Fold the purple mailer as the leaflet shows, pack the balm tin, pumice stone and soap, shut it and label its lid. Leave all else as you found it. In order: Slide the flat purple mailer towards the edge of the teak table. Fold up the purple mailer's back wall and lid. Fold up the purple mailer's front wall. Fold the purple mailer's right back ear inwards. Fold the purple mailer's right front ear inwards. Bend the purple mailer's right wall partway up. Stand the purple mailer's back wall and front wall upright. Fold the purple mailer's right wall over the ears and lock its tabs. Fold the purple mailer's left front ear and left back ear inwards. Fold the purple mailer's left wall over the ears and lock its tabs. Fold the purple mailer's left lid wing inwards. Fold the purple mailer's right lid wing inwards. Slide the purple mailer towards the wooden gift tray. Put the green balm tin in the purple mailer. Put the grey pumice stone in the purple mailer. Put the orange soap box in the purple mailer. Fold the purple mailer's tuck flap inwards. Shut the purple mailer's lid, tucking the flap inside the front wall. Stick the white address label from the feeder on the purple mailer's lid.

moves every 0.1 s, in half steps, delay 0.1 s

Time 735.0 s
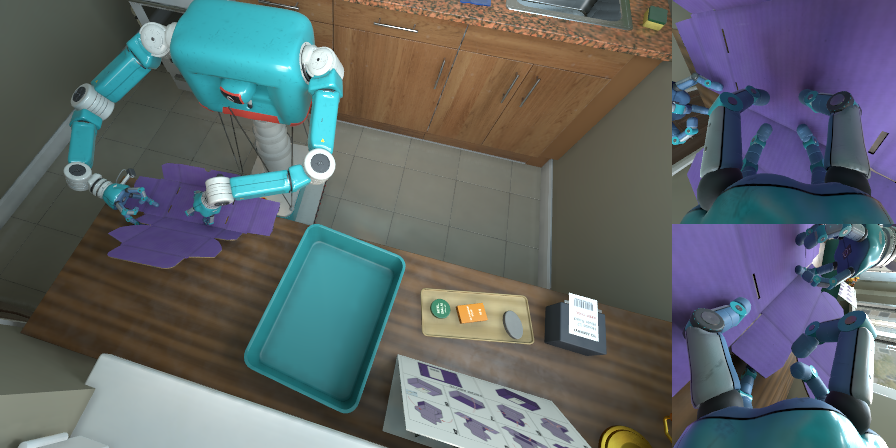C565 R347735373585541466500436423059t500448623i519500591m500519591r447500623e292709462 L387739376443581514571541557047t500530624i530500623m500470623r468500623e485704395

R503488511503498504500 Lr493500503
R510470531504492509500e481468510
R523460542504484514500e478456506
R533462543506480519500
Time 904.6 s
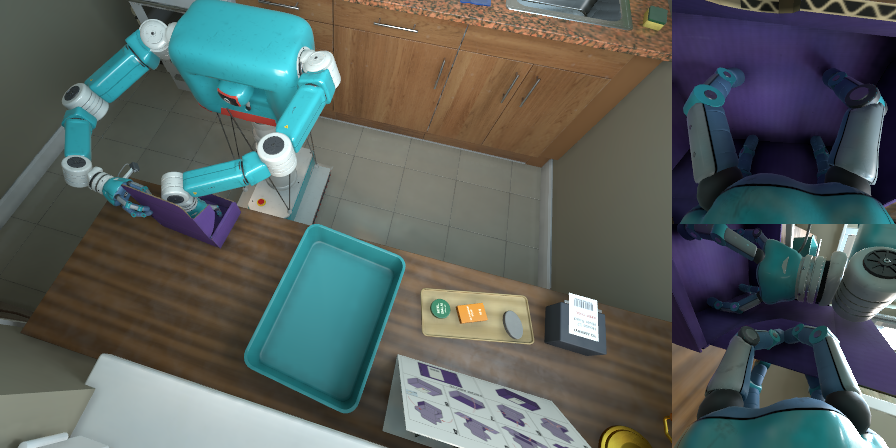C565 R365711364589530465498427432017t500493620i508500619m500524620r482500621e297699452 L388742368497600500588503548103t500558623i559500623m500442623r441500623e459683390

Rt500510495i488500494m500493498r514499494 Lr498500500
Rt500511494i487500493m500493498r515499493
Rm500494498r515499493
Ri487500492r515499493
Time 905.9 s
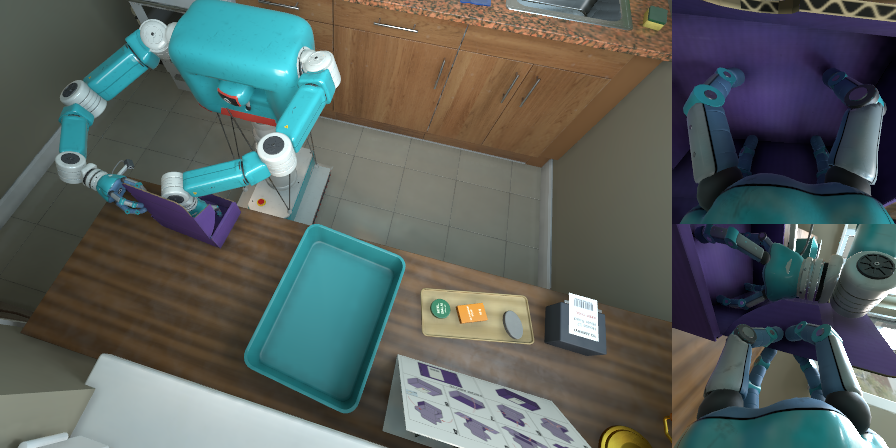C565 R359710367588531465499426432026t500487621i513500620m500526620r478500621e294699455 L388742368497600500588503548104t500558623i559500623m500441623r440500623e459683390

R438500542t500476501i527500502m500525501r476500501
R439500540i515500501m500511500r489500500
R459498525m500501500r501500500 Lt500501500r501500500
R484498509m500495500
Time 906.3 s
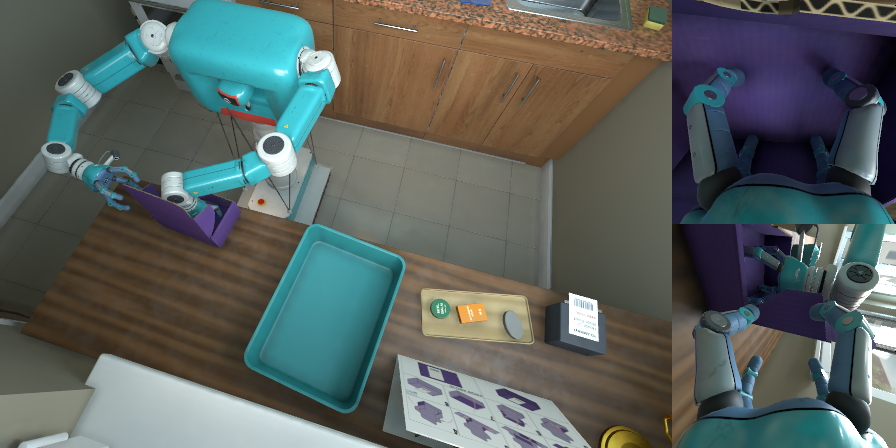C565 R345710377588531465499426432088t500455623i546500623m500556623r450500623e286698467 L388742368497600500588503548104t500558623i559500623m500442623r440500623e459683390

Rm500494500 Lm500498500
Rm500493500r501500500
Rm500495500
L508514498
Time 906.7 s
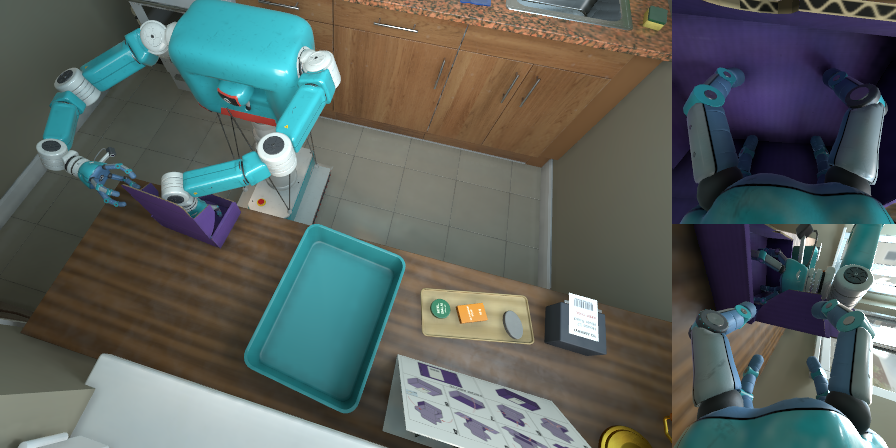C565 R344710377588531465499426432083t500453623i546500623m500549623r453500623e286698467 L388742368497600500588503548104t500558623i559500623m500441623r440500623e459683390

L516512493502502505500
L528510486
L537508482503504504500r502500501
L547508476503506504500
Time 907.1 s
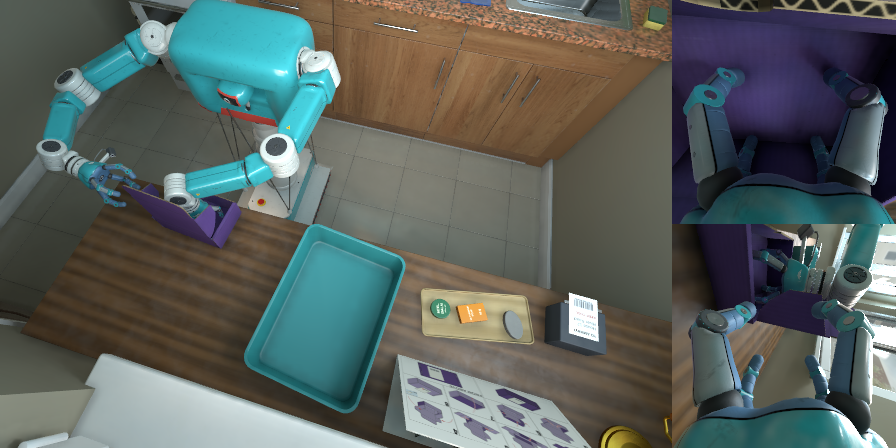C565 R344710377588531465499426432081t500453623i546500623m500547623r453500623e286698467 L391742366496600500588503547105t500559623i559500623m500441623r441500623e461683389

L556508473503506504500
L561508472503506504500m500501500r499500501
L564508471502506501500
L565508469502506501500r496500500
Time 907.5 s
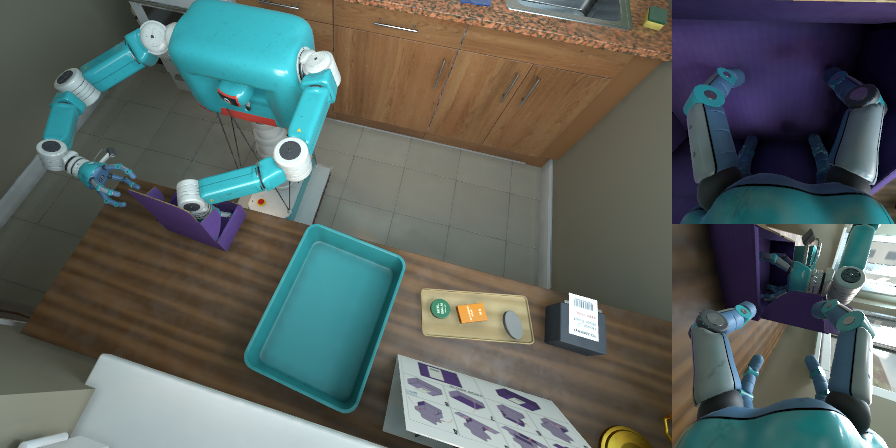C565 R344710377588531465499426432081t500453623i546500623m500547623r453500623e286698467 L402742360495600500591505542106t500559623i559500623m500440623r445500624e474683386

L565506469504506502500r495500500
L565506469504508502500r495500500
L564508471504508502500t500499500
L563508473504506502500r494500499
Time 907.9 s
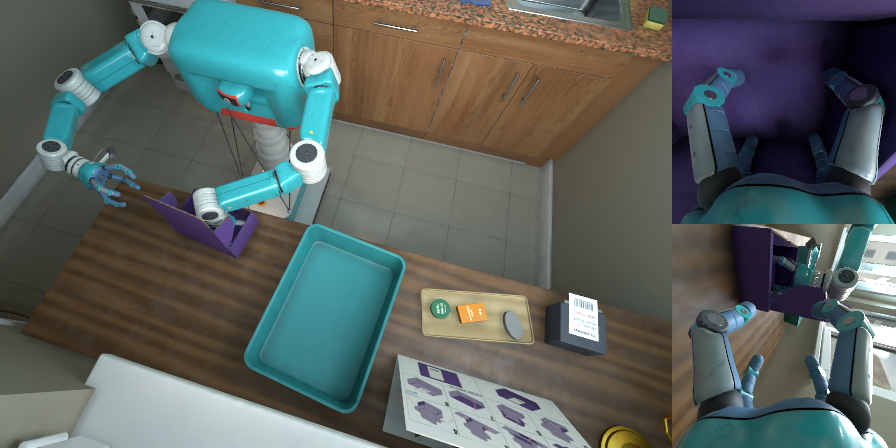C565 R344710377588531465499426432081t500453623i546500623m500547623r453500623e286698467 L413742354495600500592504538105t500559623i559500623m500441623r444500624e481683385

L560508474502506501500
L554508477r493500499
L547506480504504502500
L538506484504504502500
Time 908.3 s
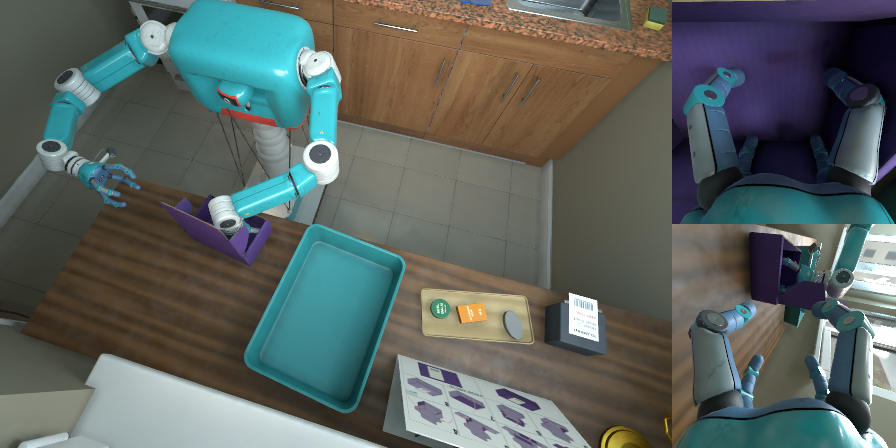C565 R344710377588531465499426432081t500453623i546500623m500547623r453500623e286698467 L425742349496600501594504533104t500559623i559500623m500441623r440500623e491683384

L527506488
L517506493501502503500
Lr498500500
hold
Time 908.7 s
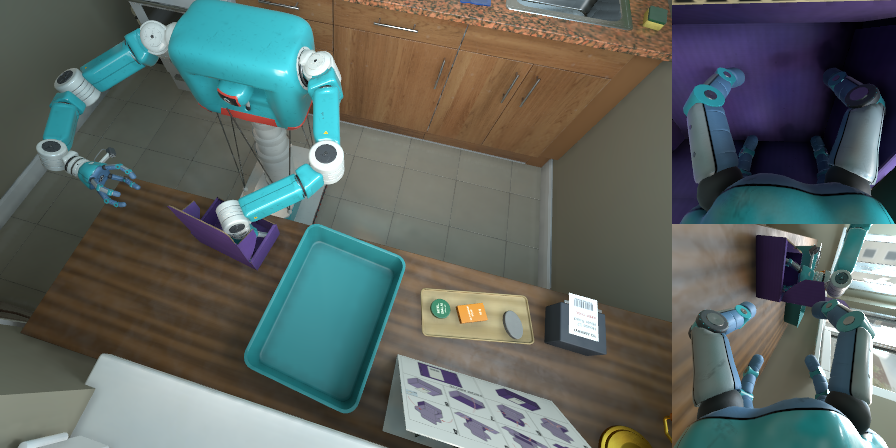C565 R344710377588531465499426432081t500453623i546500623m500547623r453500623e286698467 L429742346495600501595504531104t500559623i559500623m500441623r438500623e493683385

Lr502500500
hold
L504500500r503500500
L504492500
L513488498500502500500r503500500
